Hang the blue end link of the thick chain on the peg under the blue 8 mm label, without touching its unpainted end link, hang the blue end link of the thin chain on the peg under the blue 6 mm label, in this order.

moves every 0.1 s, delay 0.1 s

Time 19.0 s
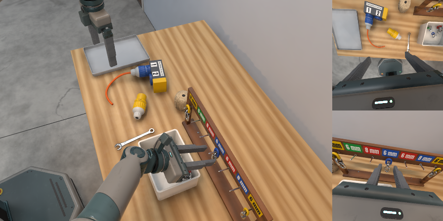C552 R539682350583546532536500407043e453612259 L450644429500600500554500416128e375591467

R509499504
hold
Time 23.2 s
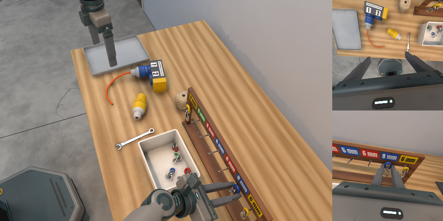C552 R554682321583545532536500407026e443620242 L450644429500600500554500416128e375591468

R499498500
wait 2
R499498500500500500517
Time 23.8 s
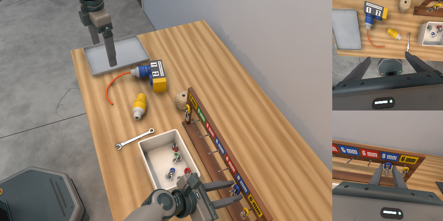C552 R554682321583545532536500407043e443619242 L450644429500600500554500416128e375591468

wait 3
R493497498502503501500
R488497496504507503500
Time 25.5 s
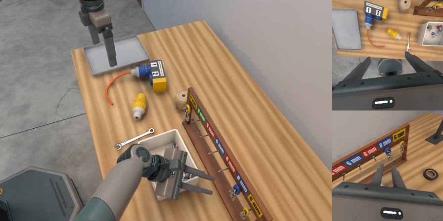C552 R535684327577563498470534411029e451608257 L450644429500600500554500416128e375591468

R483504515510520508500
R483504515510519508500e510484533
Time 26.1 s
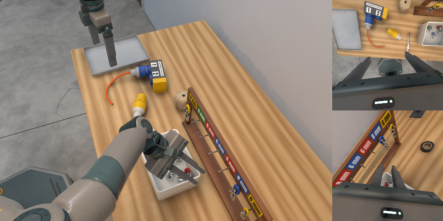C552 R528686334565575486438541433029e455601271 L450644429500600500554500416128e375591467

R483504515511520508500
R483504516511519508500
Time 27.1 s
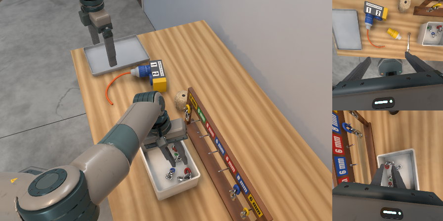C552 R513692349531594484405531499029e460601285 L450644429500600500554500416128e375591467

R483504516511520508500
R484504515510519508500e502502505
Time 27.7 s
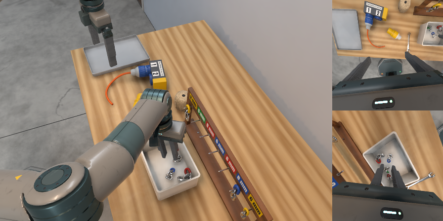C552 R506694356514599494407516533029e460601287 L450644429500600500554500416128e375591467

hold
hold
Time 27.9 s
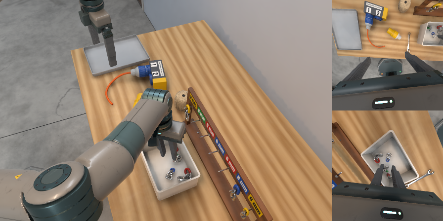C552 R506694356514599494407515535029e460601287 L450644429500600500554500416128e375591467

R500507500
R501516500
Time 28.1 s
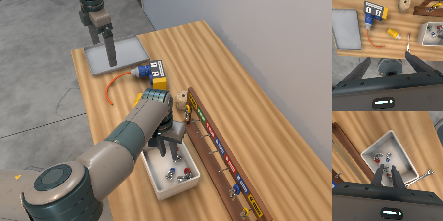C552 R506695356513599494407515535029e460601287 L450644429500600500554500416128e375591467

R503530499500499500500
R504539498
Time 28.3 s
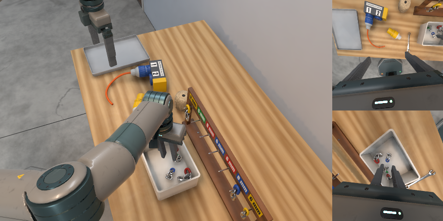C552 R507699356513599494407514534029e461603288 L450644429500600500554500416128e375591467

R505542498
R504539498e506513512
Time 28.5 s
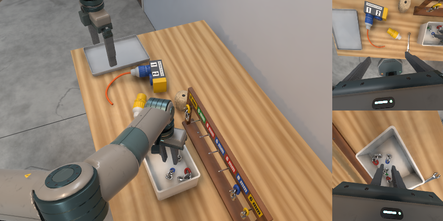C552 R508708356513599494407514534029e463607290 L450644429500600500554500416128e375591467

R504531498e505510512
R502522499e504508510
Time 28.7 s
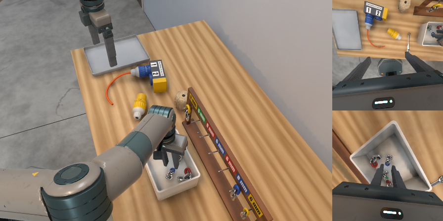C552 R509713355513599494407514534029e463608291 L450644429500600500554500416128e375591467

R501515500e503508506
R500509499
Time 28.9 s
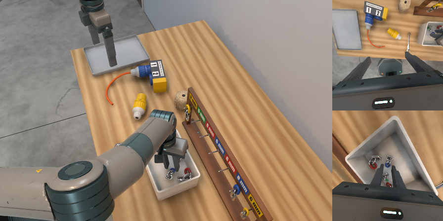C552 R509717355513599494407514534029e464609292 L450644429500600500554500416128e375591468

R500504500
R499501500
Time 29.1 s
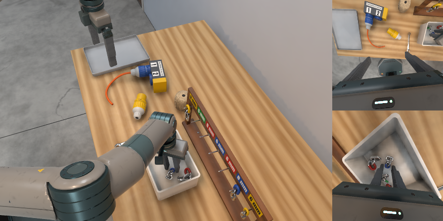C552 R509719355513599494407514534029e464610293 L450644429500600500554500416128e375591468

hold
hold
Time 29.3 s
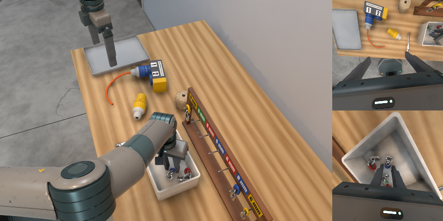C552 R509719355513599494407514534029e464610293 L450644429500600500554500416128e375591468

hold
R499498500500500500471
hold
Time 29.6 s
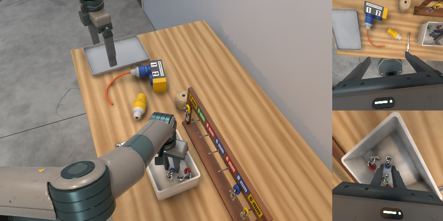C552 R509719355513599494407514534029e464610293 L450644429500600500554500416128e375591468

hold
hold
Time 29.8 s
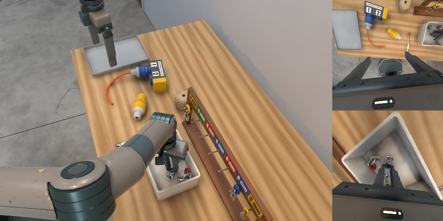C552 R509719355513599494407514534019e464610293 L450644429500600500554500416128e375591468

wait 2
R499492500502501498500
R499485500504502497500
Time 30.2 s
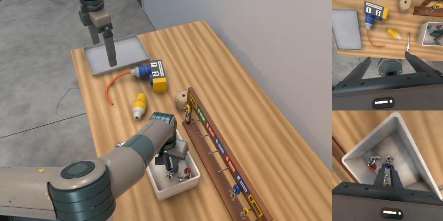C552 R509719355513599495407514534019e464610293 L450644429500600500554500416128e375591468

R500473499507504494500
R501464499510507492500
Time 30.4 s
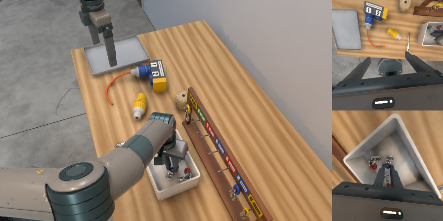C552 R510717355515599496408515535019e464609291 L450644429500600500554500416128e375591468

R502457499513509490500
R503454499515511489500
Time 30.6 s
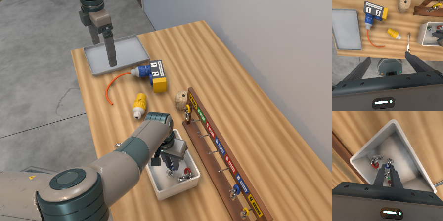C552 R510711355520598501410518539019e462606286 L450644429500600500554500416128e375591468

R503454499516511489500e482481466
R504454499516511488500e481482467
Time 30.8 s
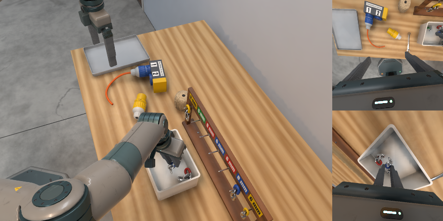C552 R511701354528595510415520549019e457601275 L450644429500600500554500416128e375591468

R504456499516511488500
R506459498515511488500
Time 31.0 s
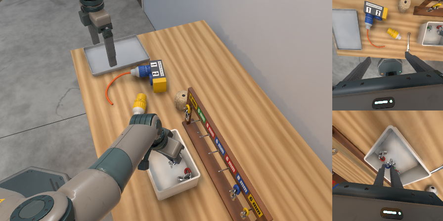C552 R512693354536591518420521556019e453598269 L450644429500600500554500416128e375591468

R509466497515511488500
R512472496516511488500
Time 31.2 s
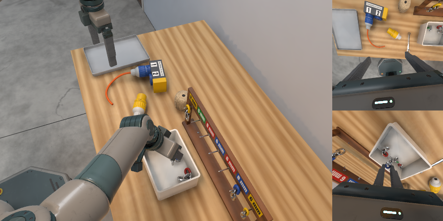C552 R513686354544587523426521564019e450598264 L450644429500600500554500416128e375591468

R516480496516511488500
R518485495516511488500
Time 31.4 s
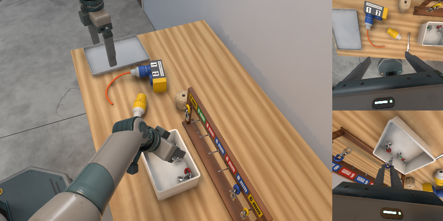C552 R516682353552580528432520571019e449601258 L450644429500600500554500416128e375591468

R520489494516511488500
R521491494516511487500
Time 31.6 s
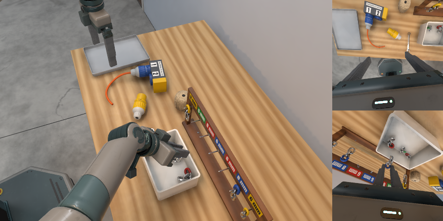C552 R519680352560574531439517577019e448605255 L450644429500600500554500416128e375591468

R521492494516511487500
R521493494516511487500
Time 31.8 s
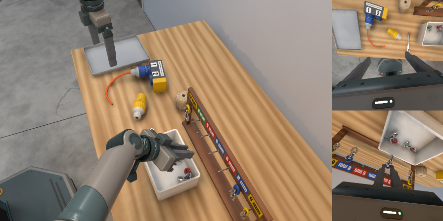C552 R522679351566568533444515581019e448608253 L450644429500600500554500416128e375591468

R521492493516511488500e502525493
R520492494516511488500e503519497
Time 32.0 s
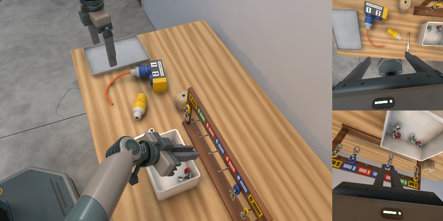C552 R526678350573559535450511586019e448613250 L450644429500600500554500416128e375591468

R517493495513509489500e504513501
R512495496510507492500e504508503
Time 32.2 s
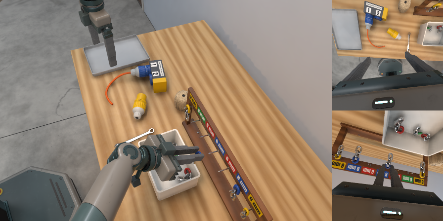C552 R530677349579550535457505590019e448617249 L450644429500600500554500416128e375591468

R507496498506504495500
hold
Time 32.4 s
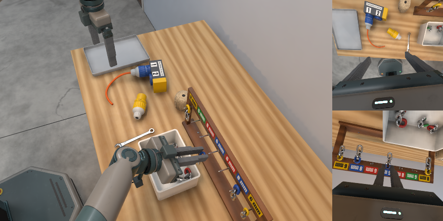C552 R534676348584542534462500593019e449619250 L450644429500600500554500416128e375591468

hold
hold
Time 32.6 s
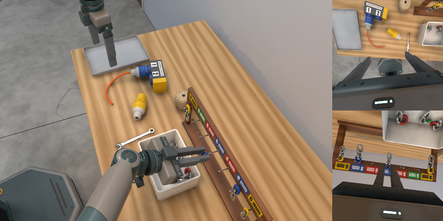C552 R534676348585541534463500593019e449619250 L450644429500600500554500416128e375591468

R501499502
R503500503e505493510
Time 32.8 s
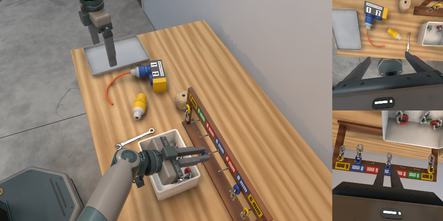C552 R534676348585541534463500593019e449619250 L450644429500600500554500416128e375591468

R508500505e507488515
R512500506e508487518
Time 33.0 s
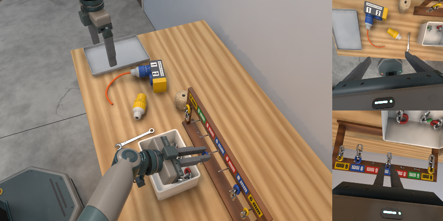C552 R535676348585541534463499593019e449618251 L450644429500600500554500416128e375591468

R516501507e509493518
R516502507
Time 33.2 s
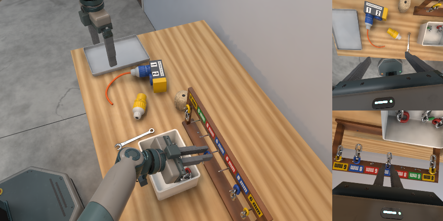C552 R538676349585541534463500593019e451615254 L450644429500600500554500416128e375591468

R512502506
R508501504
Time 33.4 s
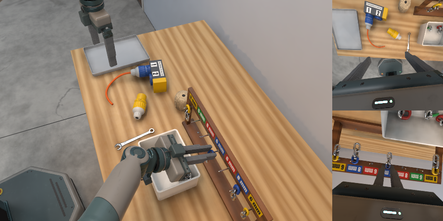C552 R540677350585541534463500593019e452615256 L450644429500600500554500416128e375591468

hold
hold
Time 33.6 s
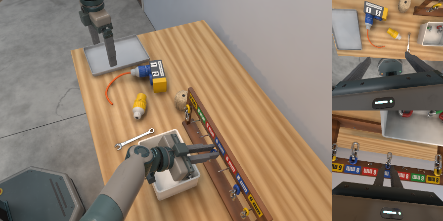C552 R542677351585541534463500593019e453615257 L450644429500600500554500416128e375591468

hold
R499499500500501500517
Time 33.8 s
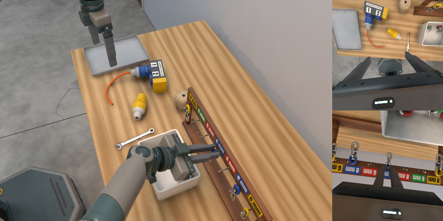C552 R543678351585541534463500593019e453615258 L450644429500600500554500416128e375591468

hold
hold
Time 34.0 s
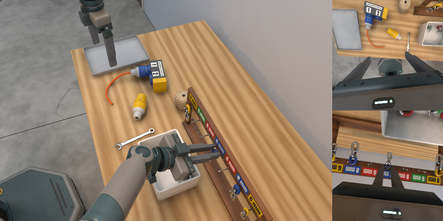C552 R543678351585541533464500593036e453615258 L450644429500600500554500416128e375591468

hold
R497498500
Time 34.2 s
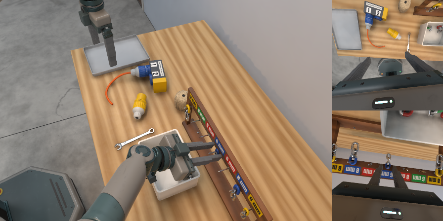C552 R543678351585541533464500593036e453615258 L450644429500600500554500416128e375591468

R489496497
R479493493
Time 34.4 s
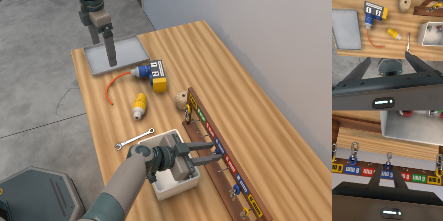C552 R543678351585541533464500593036e453615257 L450644429500600500554500416128e375591468

R465489487500500499500
R456487483
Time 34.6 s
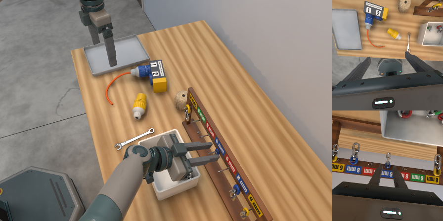C552 R539677350585541533464500593036e451616253 L450644429500600500554500416128e375591468

R458488484
R467490488
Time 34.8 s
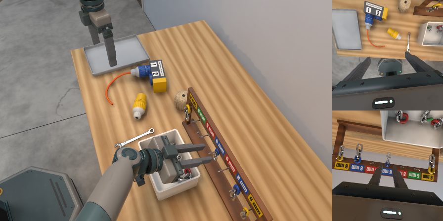C552 R533675347585540533464500593036e449616250 L450644429500600500554500416128e375591468

R480494494
hold
